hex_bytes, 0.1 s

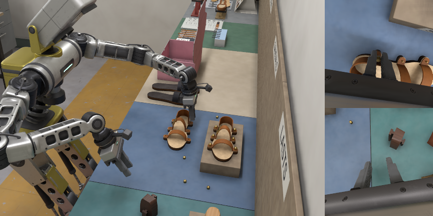R -96 830 954, 50 87 -2, -5 0 -100, 33. L 158 914 1412, 17 99 -3, -22 0 -98, 11. Base. Camera 965, 1 53 85, 100 -2 0

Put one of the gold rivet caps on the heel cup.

800800800800800800B367FD80180A800800800FEE800800800
